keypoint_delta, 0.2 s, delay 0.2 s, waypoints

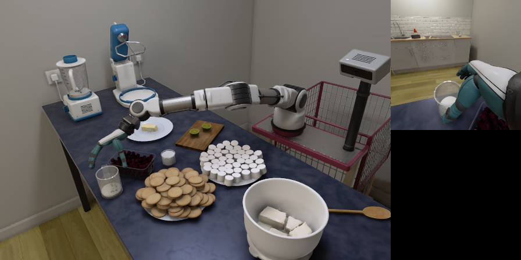R -352 628 842, -3 82 -57, -99 -12 -11, 96, tips 15 -13 122, 21 107 124, 4 106 126, -13 107 122. Camera 739, -3 51 86, 100 5 0

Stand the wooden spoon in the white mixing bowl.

R502434524500500500500500500t500500501i500500500m500500500r500500500
